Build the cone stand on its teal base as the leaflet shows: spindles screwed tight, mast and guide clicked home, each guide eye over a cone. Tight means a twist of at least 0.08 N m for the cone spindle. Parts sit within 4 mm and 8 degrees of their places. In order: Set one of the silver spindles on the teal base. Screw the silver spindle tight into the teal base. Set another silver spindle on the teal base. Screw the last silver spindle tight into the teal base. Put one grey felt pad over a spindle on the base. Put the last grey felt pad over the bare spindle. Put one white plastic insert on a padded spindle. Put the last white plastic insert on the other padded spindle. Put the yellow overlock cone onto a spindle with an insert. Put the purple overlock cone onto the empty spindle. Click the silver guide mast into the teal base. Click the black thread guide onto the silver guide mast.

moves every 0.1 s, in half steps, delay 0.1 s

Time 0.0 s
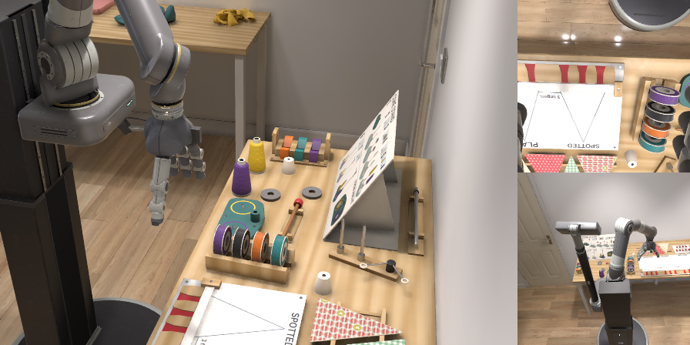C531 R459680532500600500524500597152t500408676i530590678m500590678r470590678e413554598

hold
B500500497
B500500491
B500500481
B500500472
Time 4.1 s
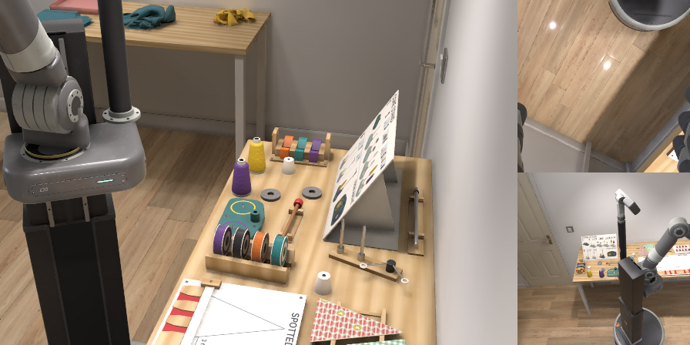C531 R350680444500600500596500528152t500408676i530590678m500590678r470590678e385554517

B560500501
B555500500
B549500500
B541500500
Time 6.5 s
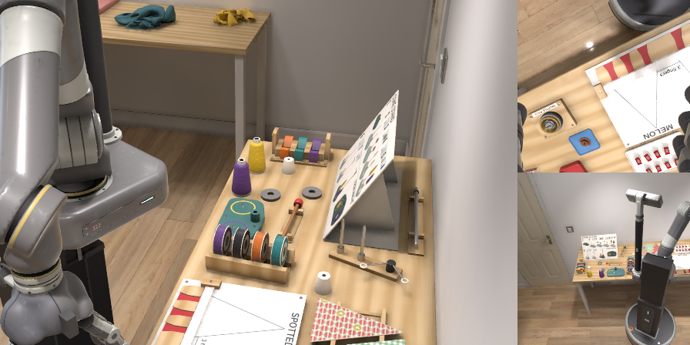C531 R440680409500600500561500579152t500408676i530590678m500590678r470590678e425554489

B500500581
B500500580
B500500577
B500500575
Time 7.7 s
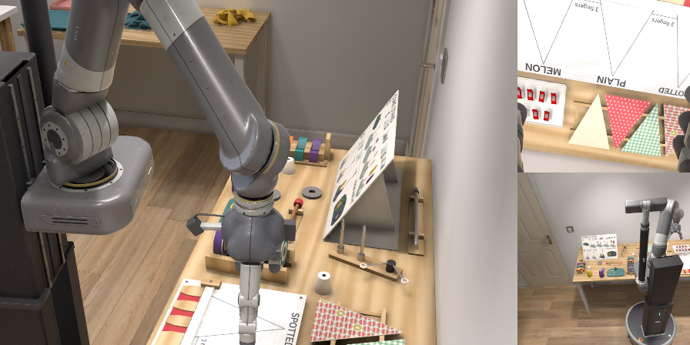C531 R503680453500600500506500600152t500408676i530590678m500590678r470590678e446554510

B500500521
R498500498 B500500514
hold
hold
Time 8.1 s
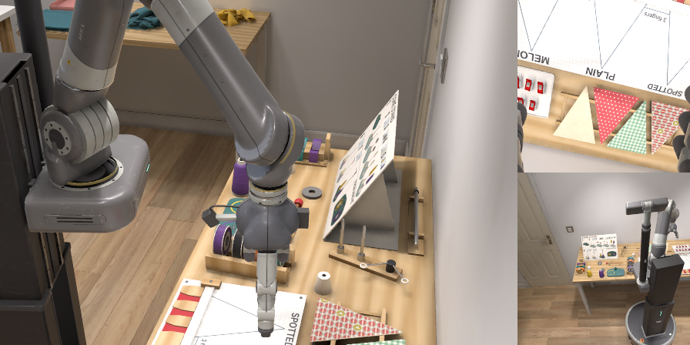C531 R506680458500600500502500600152t500408676i530590678m500590678r470590678e447554513

hold
R510490516500502500500t500507500i500493500m500493500r500493500 B500500500
R523480536502504500500t500512500i500488500m500488500r500488500
R535482560502506500500i500489500m500489500r500489500
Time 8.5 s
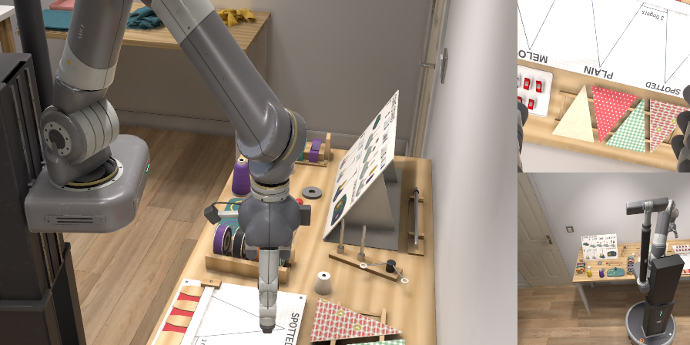C531 R509678461500600501503499600146t500414677i530583679m500583679r470583679e446554514

R545492576504508501500t500509499i500490499m500490499r500490499
R552502583504510501500t500507499i500490499m500490499r500490499
R553508585504510499500t500507500i500489500m500489500r500489500
R553510587504508499500t500507500i500488500m500488500r500488500
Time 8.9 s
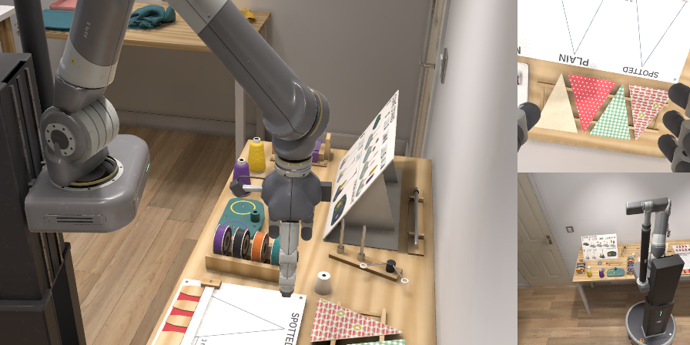C531 R521678482500600503511497599120t500425676i530568678m500568678r470568678e448554518

R551512587504508499500t500507500i500488500m500488500r500488500
R553514587504510499500t500508500i500488500m500488500r500488500
R553516587504510499500t500508499i500488500m500488500r500488500
R553518587504508499500t500509499i500488500m500488500r500488500
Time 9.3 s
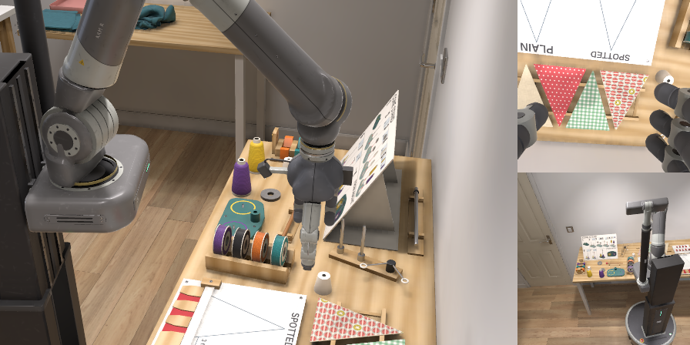C531 R531681499501600505518494598100t500432676i530556678m500556678r470556678e454556522

R551518587504508499500t500510500i500488500m500488500r500488500
R551520585504510499500t500510500i500488500m500488500r500488500
R551522585505510497500t500511500i500488500m500488500r500488500
R551524585505508497500t500511500i500488500m500488500r500488500
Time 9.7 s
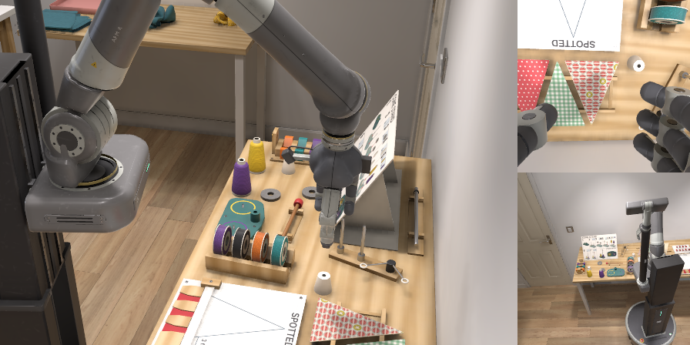C531 R543686518502600508525492596075t500443676i530541678m500541678r470541678e462559526

R549526585504508499500t500511500i500488500m500488500r500488500
R551528585505510497500t500512500i500488500m500488500r500488500
R552530583505510497500t500512500i500488500m500488500r500488500
R548534581504508499500t500512500i500495500m500495500r500495500
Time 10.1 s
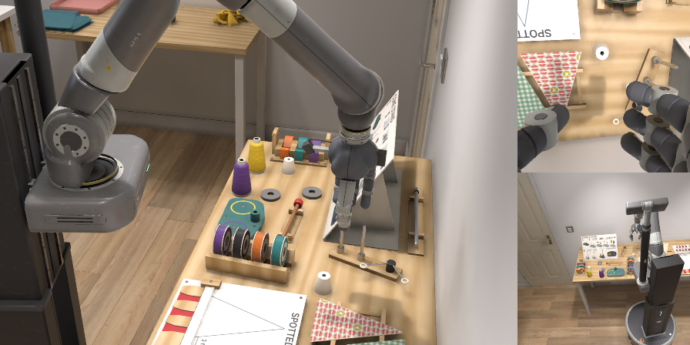C531 R554692537503599511532489594049t500456676i530527678m500527678r470527678e472565532

R548538581505508497500t500512500i500495500m500495500r500495500e545534536
R548542579505508497500t500512500i500497500m500497500r500497500
R543544574505508497500t500512500i500497500m500497500r500497500
R535546558503506496500t500501500
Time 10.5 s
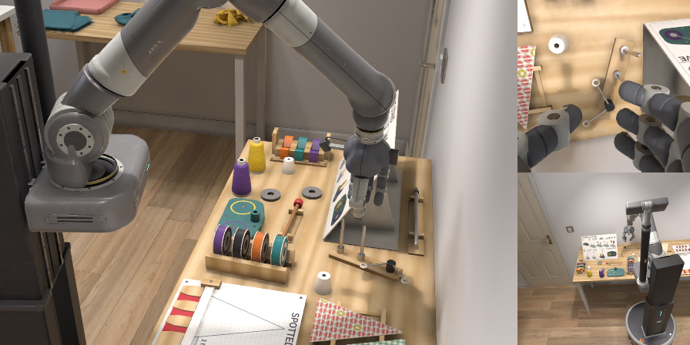C531 R565701555505599514537486592031t500469676i530522678m500522678r470522678e482574539

R526544541502504498500t500503499i500497499m500497499r500497499
R515536523502504498500t500505500i500499500m500499500r500499500
R507528509t500505499i500498500m500498500r500498500
Rt500507498i500497499m500497499r500497499
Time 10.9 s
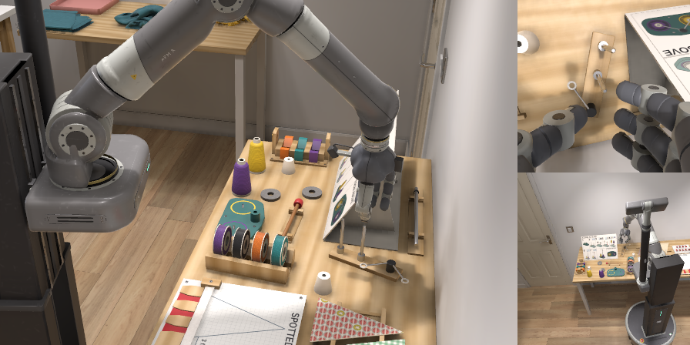C531 R568709561506599514540485590024t500473676i530521678m500521678r470521678e488580542

Rt500501500i500501500m500501500r500501500
R500500498t500503500i500499500m500499500r500499500
Rt500501501i500502501m500502501r500502501
Rt500501500i500499500m500499500r500499500
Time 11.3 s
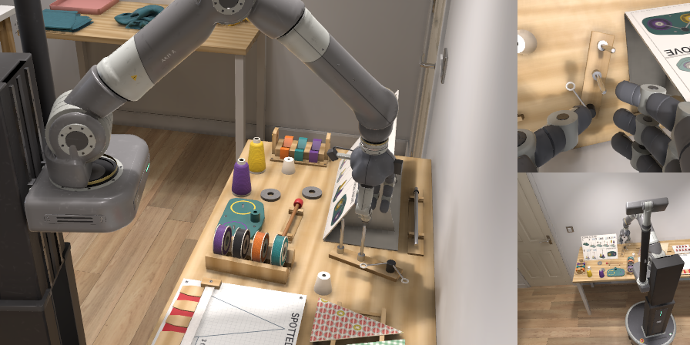C531 R569710561506599514540484590021t500476675i530520678m500520678r470520678e488580542

Rt500500501i500501500m500501500r500501500
R497512506i500501500m500501500r500501500
R496538514
R496556515
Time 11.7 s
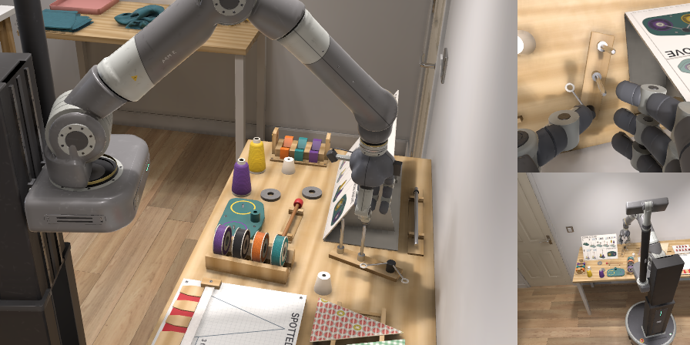C531 R568715563506599514540484590022t500476676i530521678m500521678r470521678e489582543

R496562510
R498554502
R500540498
R500524500
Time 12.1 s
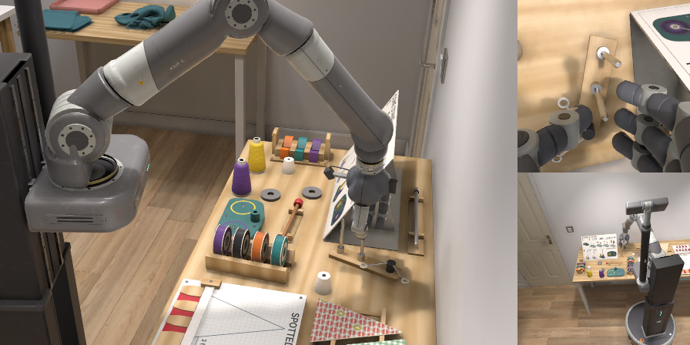C531 R568726564506599514540485590022t500476676i530521678m500521678r470521678e494588543

R500510500
hold
hold
R500500500
R500502500
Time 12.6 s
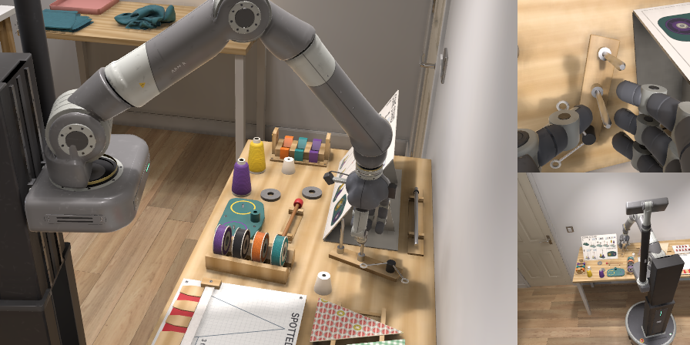C531 R568727564506599514540484590022t500476676i530521678m500521678r470521678e495588543

R500504502
Rt500506500i500495500m500495500r500495500
R500502500
Rt500506500i500495500m500495500r500495500
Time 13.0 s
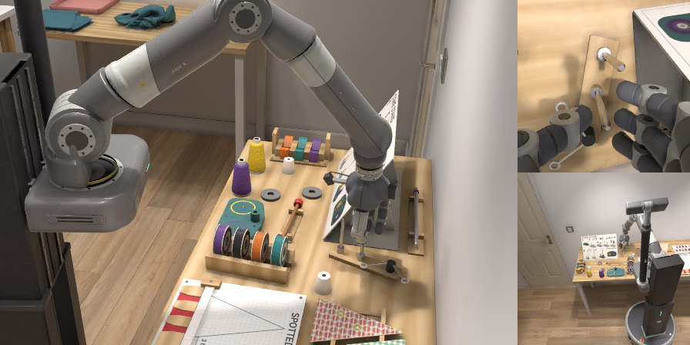C531 R568728564506599514540484590015t500479676i530518678m500518678r470518678e495589543

Rt500506500i500495500m500495500r500495500
Rt500506500i500495500m500495500r500495500
Rt500506500i500495500m500495500r500495500
Rt500506500i500495500m500495500r500495500
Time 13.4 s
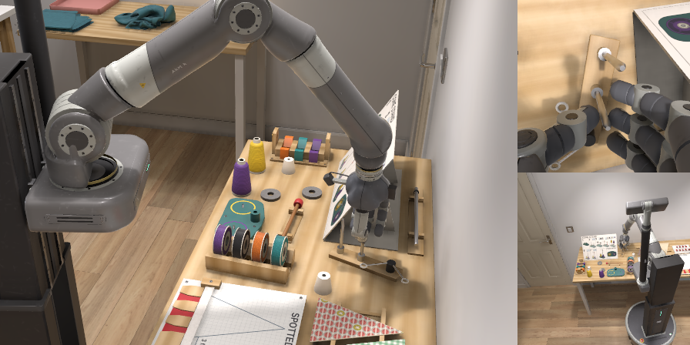C531 R568728564506599514540484590006t500485676i530513678m500514678r470513678e495589543

Rt500500499i500495500m500500499r500495500
Rt500503499i500499500m500498499r500499500
Rt500506497i500499499m500495498r500499499
Rt500510496i500498498m500493498r500498498
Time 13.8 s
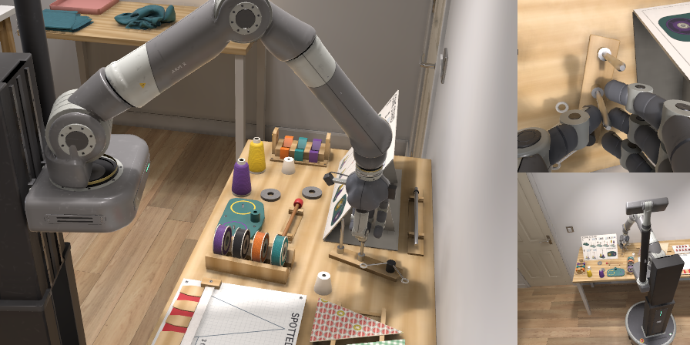C531 R568728564506599514540484590005t500486676i530509678m500514679r470509678e495589543

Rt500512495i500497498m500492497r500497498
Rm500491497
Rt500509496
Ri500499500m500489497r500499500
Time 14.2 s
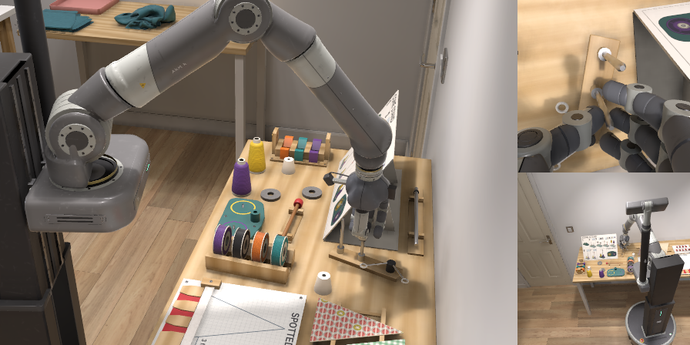C531 R568728564506599514540484590003t500489675i530506676m500515679r470506676e495589543

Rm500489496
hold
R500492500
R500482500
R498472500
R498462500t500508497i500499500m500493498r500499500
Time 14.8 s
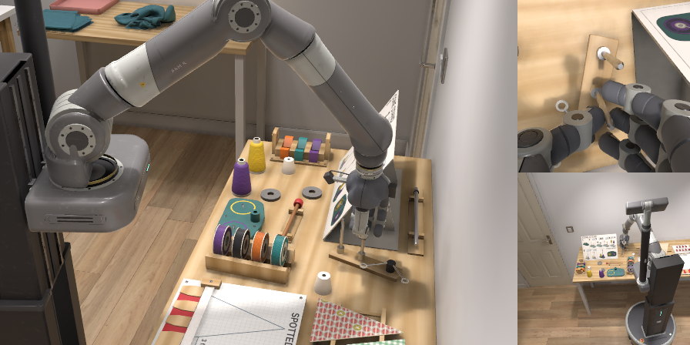C531 R568725564506599514540484590000t500492674i530506676m500511678r470506676e493587543

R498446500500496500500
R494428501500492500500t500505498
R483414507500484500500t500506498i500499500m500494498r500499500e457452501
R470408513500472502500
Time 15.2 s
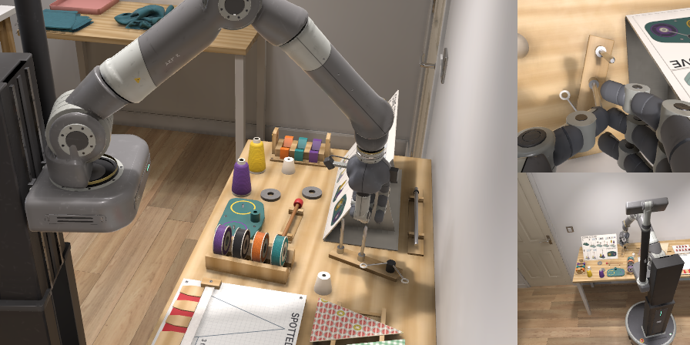C531 R567712564506599515536484592000t500493674i530505676m500512679r470505676e486578542

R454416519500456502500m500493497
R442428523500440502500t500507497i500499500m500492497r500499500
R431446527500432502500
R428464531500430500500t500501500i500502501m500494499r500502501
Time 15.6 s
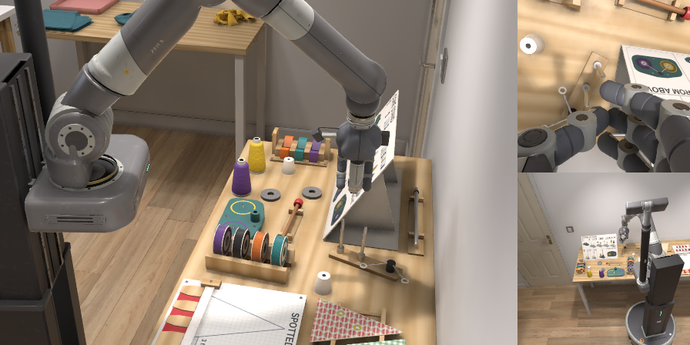C531 R553693569499599516493484599000t500494674i530504676m500512679r470504676e475568539

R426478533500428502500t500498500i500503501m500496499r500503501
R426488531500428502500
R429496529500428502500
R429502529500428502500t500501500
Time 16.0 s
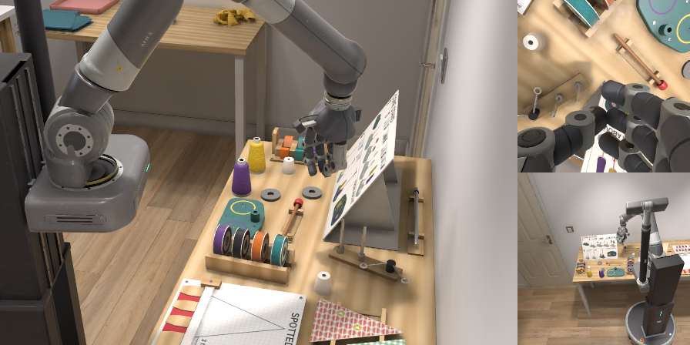C531 R539690575493599513448485584000t500491675i530507677m500512679r470507677e469563538

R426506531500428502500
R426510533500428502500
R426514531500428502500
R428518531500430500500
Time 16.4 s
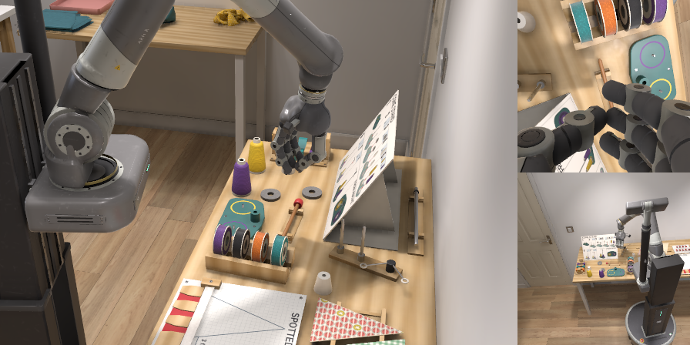C531 R523691582486599507411485544000t500491675i530507677m500511679r470507677e465561539

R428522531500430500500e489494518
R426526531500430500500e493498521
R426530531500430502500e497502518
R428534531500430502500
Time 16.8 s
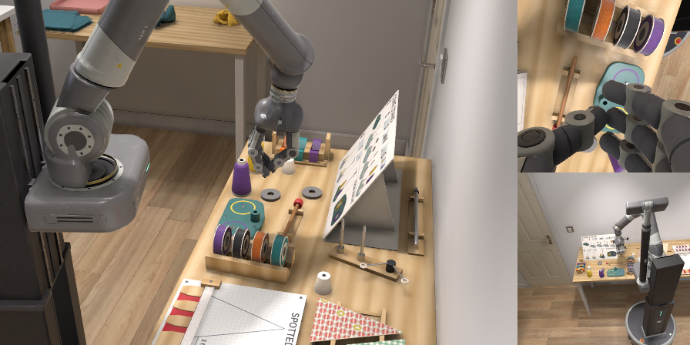C531 R506697589485599499402485491000t500491675i530507677m500511679r470507677e463560543

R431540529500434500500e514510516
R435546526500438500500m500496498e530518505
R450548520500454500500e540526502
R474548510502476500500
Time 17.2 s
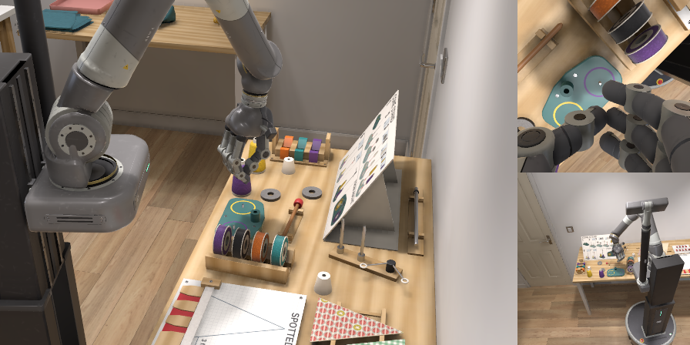C531 R491707595488599490419484443000t500491675i530507677m500511679r470507677e469564545

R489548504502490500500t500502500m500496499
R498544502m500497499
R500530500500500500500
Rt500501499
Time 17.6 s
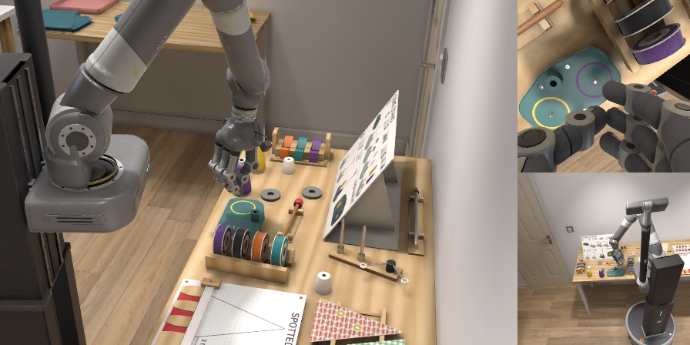C531 R489716596488599490422484439000t500492675i530507677m500512679r470507677e475569548

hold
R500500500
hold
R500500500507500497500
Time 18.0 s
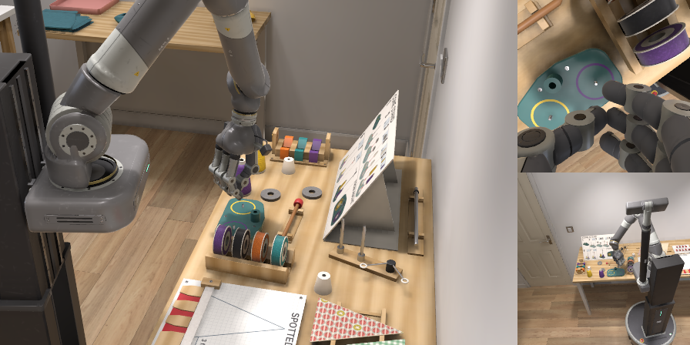C531 R489717595488599490422485439000t500492675i530507677m500512679r470507677e475569548

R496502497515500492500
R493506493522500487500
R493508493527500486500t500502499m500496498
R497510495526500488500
